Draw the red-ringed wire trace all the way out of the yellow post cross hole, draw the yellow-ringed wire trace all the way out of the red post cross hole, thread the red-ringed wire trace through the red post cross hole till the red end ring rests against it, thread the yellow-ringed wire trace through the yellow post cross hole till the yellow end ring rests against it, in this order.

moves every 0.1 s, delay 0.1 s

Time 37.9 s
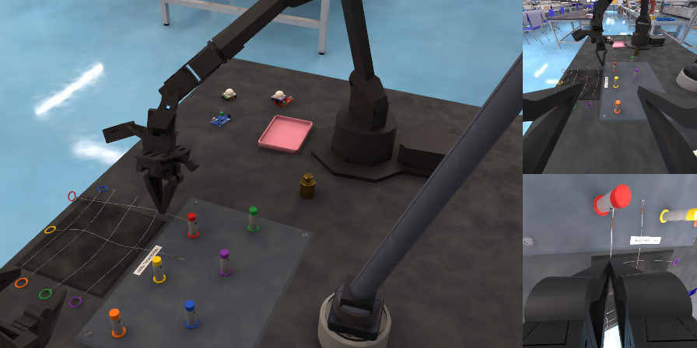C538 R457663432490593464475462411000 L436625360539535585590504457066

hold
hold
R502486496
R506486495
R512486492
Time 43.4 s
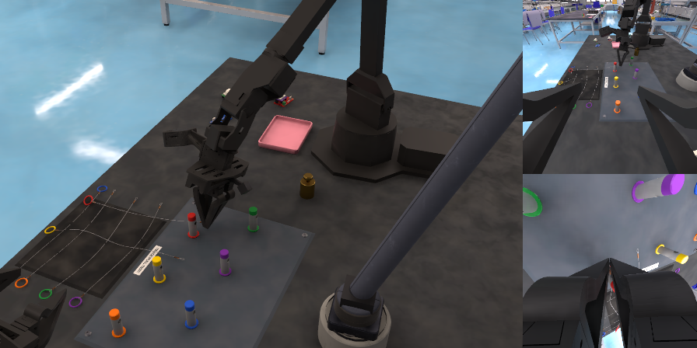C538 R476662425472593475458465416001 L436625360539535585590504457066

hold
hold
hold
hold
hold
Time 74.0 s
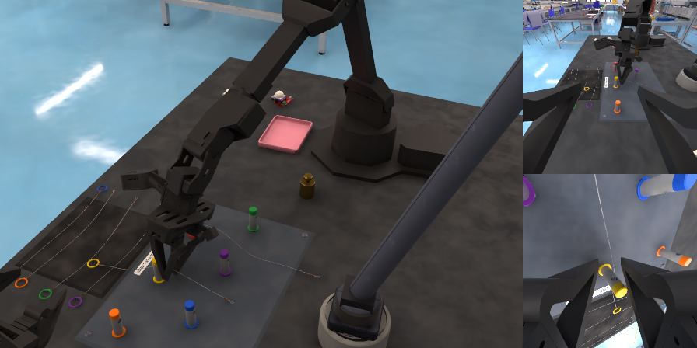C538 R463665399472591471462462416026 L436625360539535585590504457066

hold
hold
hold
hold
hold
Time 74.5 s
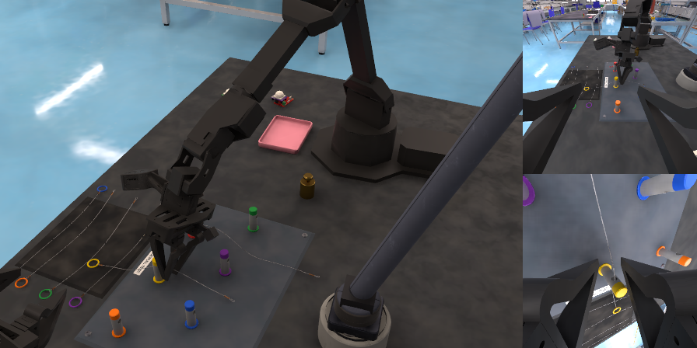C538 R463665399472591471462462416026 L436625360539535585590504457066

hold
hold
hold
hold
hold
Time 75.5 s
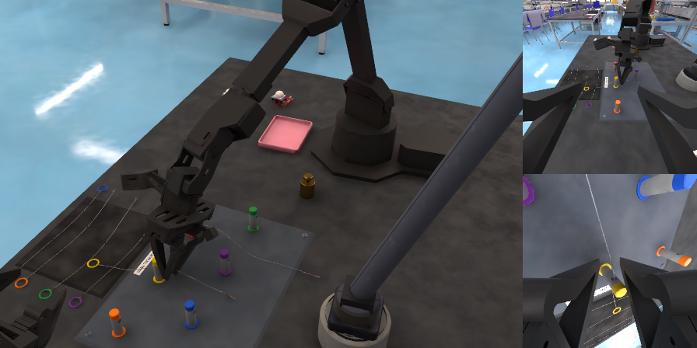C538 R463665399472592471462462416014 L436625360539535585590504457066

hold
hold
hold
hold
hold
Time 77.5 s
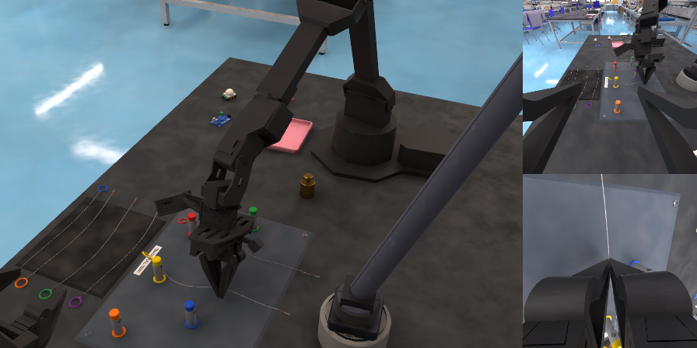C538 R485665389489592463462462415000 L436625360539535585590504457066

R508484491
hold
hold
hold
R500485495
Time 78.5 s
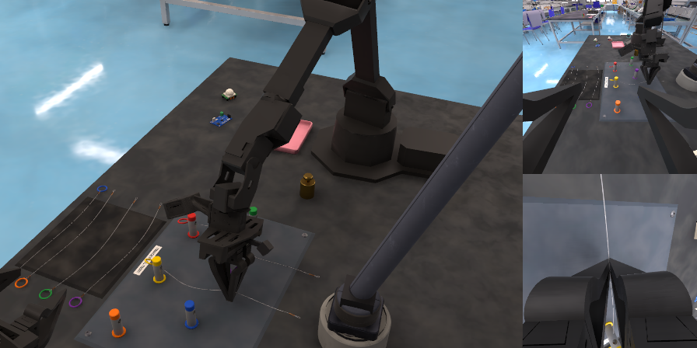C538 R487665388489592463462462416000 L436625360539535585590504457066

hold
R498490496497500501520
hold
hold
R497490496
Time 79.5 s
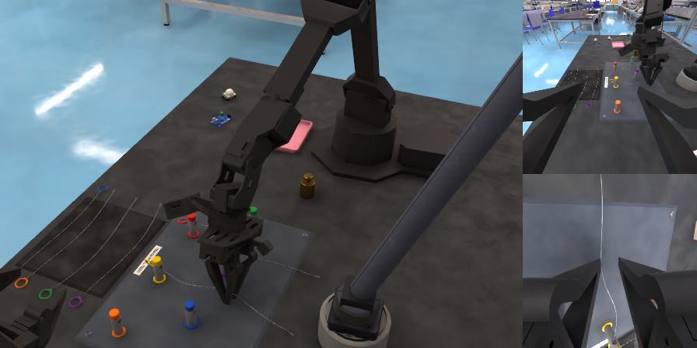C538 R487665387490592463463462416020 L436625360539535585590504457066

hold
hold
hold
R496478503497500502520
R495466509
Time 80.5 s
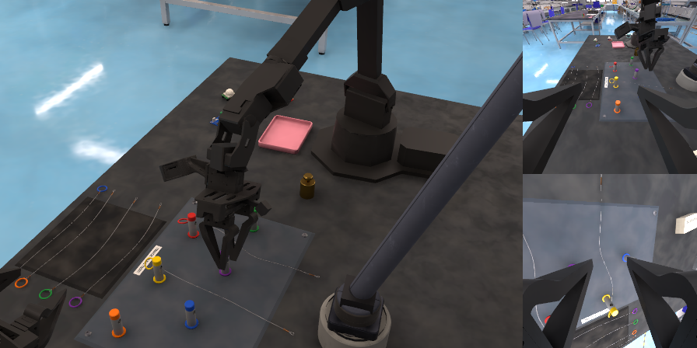C538 R486649396490592463463462415040 L436625360539535585590504457066

R492449513
R493462508
R494473503
hold
hold
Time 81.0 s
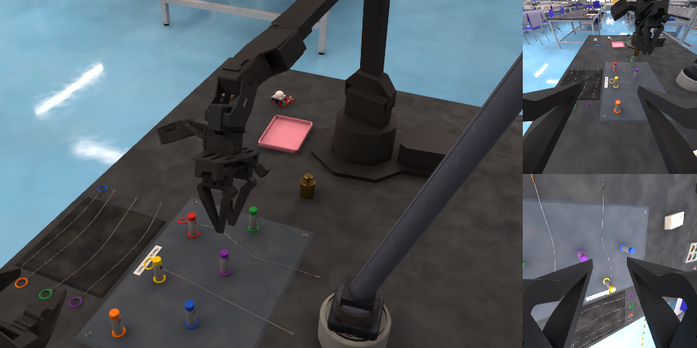C538 R486640400490592463463462415040 L436625360539535585590504457066

hold
hold
hold
hold
hold
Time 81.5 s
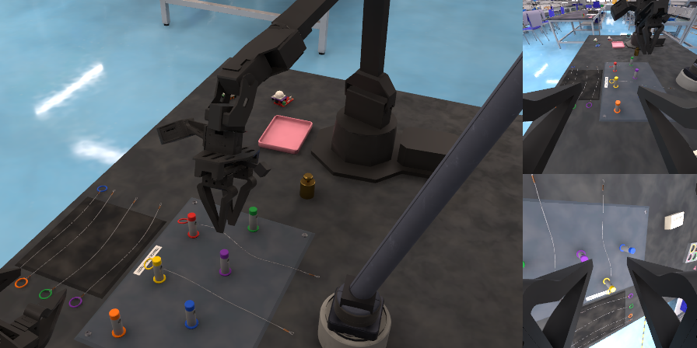C538 R486640400490592463463462415040 L436625360539535585590504457066

hold
hold
hold
hold
hold
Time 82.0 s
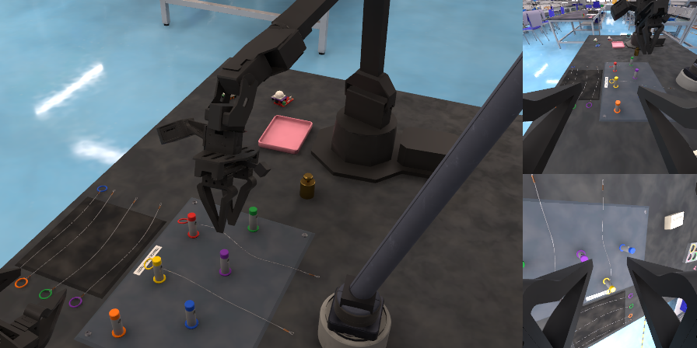C538 R486640400490592463463462415040 L436625360539535585590504457066

hold
hold
hold
hold
hold
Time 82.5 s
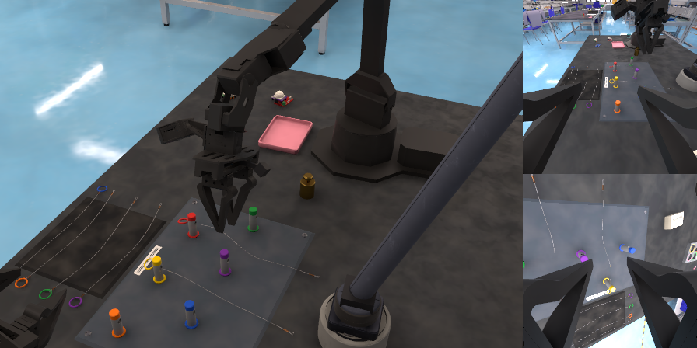C538 R486640400490592463463462415040 L436625360539535585590504457066

done
